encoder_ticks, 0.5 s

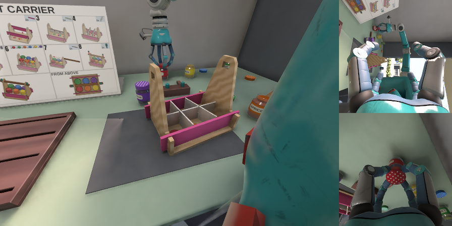R joints 86 73 -99 80 -73 71 -40, 506 -442 49, -4 1 -100, -50 -87 1, 35, tips 0 -23 122, 24 0 121, 0 26 122, -25 0 122. L joints 21 34 -13 126 99 -50 -172, 387 80 215, 17 -98 0, 70 12 71, 91, tips 0 52 123, 52 0 123, 0 -52 123, -52 0 123. Torso joints 395. Base. Head -49 38. Camera 133 -64 183, 52 -60 -61, -75 -66 0
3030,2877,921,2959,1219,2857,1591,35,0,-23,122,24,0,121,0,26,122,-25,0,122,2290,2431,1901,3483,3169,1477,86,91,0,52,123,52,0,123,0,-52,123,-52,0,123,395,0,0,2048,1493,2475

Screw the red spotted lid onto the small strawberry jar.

3041,2892,879,2975,1242,2805,2225,20,0,9,100,-18,0,90,0,-19,88,18,1,88,2293,2431,1900,3482,3167,1477,88,91,0,52,123,52,0,123,0,-52,123,-52,0,123,394,0,0,2048,1494,2475
